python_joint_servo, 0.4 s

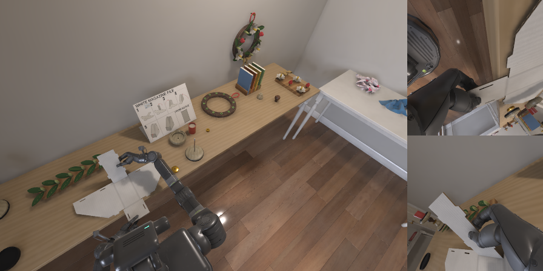R joints 47 6 -9 60 72 -55 29, 665 -38 932, -2 98 -20, 99 -1 -17, 0, tips 17 40 124, 23 53 125, 9 51 125, -10 42 56, -22 42 51. L joints 1 25 -27 116 52 -55 136, 377 11 792, 35 -94 3, -10 0 100, 0, tips 14 -39 124, 23 -51 125, 6 -51 125, -10 -43 56, -22 -42 51. Torso joints 271. Base. Camera -79 -68 1961, 48 -40 -78, -59 -80 4
right.servo_j([0.816, 0.104, -0.164, 1.054, 1.258, -0.965, 0.502])
right.gripper.move(0.000)
right.move_thumb(0.017, 0.040, 0.124)
right.move_index(0.023, 0.053, 0.125)
right.move_middle(0.009, 0.051, 0.125)
right.move_ring(-0.010, 0.042, 0.056)
right.move_little(-0.022, 0.042, 0.051)
left.servo_j([0.019, 0.431, -0.474, 2.027, 0.907, -0.959, 2.368])
left.gripper.move(0.000)
left.move_thumb(0.014, -0.039, 0.124)
left.move_index(0.023, -0.051, 0.125)
left.move_middle(0.006, -0.051, 0.125)
left.move_ring(-0.010, -0.043, 0.056)
left.move_little(-0.022, -0.042, 0.051)
torso.move(0.271)
base.move(0.000, 0.000, 0.000)

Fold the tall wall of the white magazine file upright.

right.servo_j([0.702, 0.162, -0.251, 1.157, 1.432, -0.833, 0.311])
right.move_thumb(0.017, 0.066, 0.112)
right.move_index(0.020, 0.042, 0.120)
right.move_middle(0.004, 0.038, 0.117)
right.move_ring(-0.011, 0.042, 0.056)
right.move_little(-0.021, 0.041, 0.051)
left.servo_j([0.064, 0.423, -0.465, 2.035, 0.942, -1.062, 2.474])
left.move_thumb(0.017, -0.067, 0.111)
left.move_index(0.022, -0.045, 0.122)
left.move_middle(0.005, -0.034, 0.115)
left.move_ring(-0.010, -0.042, 0.056)
